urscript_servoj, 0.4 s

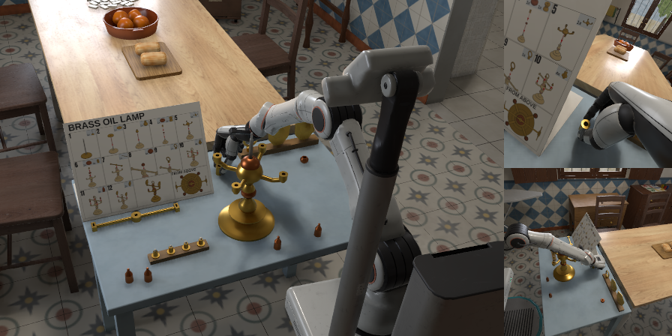R joints -7 50 78 45 28 -53, 802 208 784, -8 29 -95, 97 26 0, 8, tips 21 45 178, 22 87 179, 9 62 105, -14 57 94, -31 56 84. Torso joints 462. Camera -686 578 1975, 75 -24 -62, -27 -96 5
servoj([-0.1204, 0.8713, 1.3648, 0.7849, 0.4941, -0.9175])
rq_move(241)
set_thumb([0.021, 0.045, 0.178])
set_index([0.022, 0.087, 0.179])
set_middle([0.009, 0.062, 0.105])
set_ring([-0.014, 0.057, 0.094])
set_little([-0.031, 0.056, 0.084])
set_torso([0.462])

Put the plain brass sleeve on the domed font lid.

servoj([-0.1206, 0.8625, 1.3689, 0.7749, 0.4979, -0.9085])
rq_move(255)
set_thumb([0.023, 0.058, 0.173])
set_index([0.024, 0.074, 0.175])
set_middle([0.009, 0.062, 0.097])
set_ring([-0.014, 0.057, 0.087])
set_little([-0.029, 0.057, 0.078])
